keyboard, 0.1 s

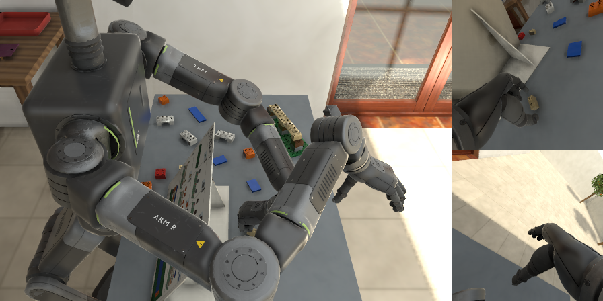R 302 641 532, 0 100 0, 100 0 2, 96, tips 15 -12 123, 21 106 124, 4 106 125, -13 107 122, -28 104 102. L 80 896 635, 0 100 0, 89 0 -45, 37, tips 15 -10 125, 15 -82 125, 6 -43 74, -10 -40 66, -22 -39 59. Base. Camera 1688, 0 69 73, 100 0 0

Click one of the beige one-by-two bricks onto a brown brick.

L> f5 w1 x8 thumb 0 5 0 index 0 -4 0
